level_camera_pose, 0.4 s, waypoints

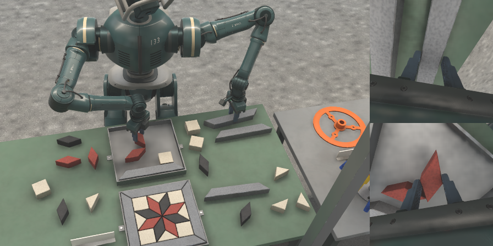R -113 1519 1231, 0 100 1, 50 -1 86, 40. L 320 1542 1390, 0 100 0, -35 1 94, 40. Base. Camera 1584, 5 76 65, 100 -6 0
R472880558500600501550499586040 L580885598500600500465501594040 B500500500

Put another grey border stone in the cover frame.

R472884558500600501550499586028 L580886598500600499465501594025
